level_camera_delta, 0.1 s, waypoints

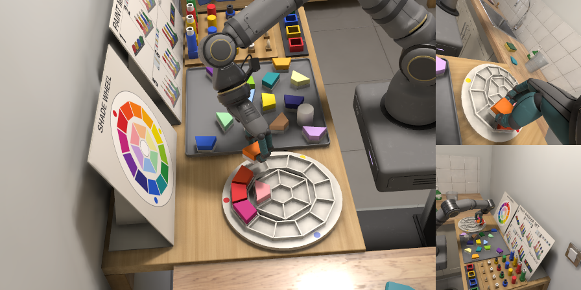R 15 786 698, 0 100 0, 52 0 -85, 26, tips 13 20 104, 17 58 105, 3 59 105. Base. Camera 865, -6 74 67, 100 8 0

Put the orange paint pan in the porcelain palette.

R500514500500500500485t502517495i500487496m500494498 B501500500
